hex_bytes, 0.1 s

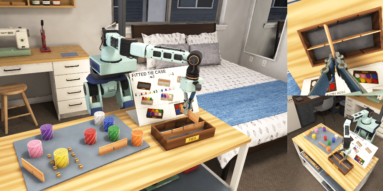R 251 568 1070, -1 100 1, -89 0 -46, 3. Base. Camera 1474, 2 42 91, 100 -4 0

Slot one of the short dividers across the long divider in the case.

81F79E8728017FE808FFF800800800
